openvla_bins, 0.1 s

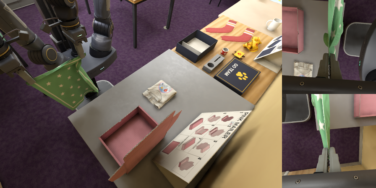R -413 -51 555, 13 57 81, 68 54 -49, 2. L -258 -170 642, 1 66 75, -68 -54 49, 2. Base. Camera 832, 2 -55 -83

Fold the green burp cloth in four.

129 122 124 123 132 125 0 126 131 131 123 133 124 3 128 128 128
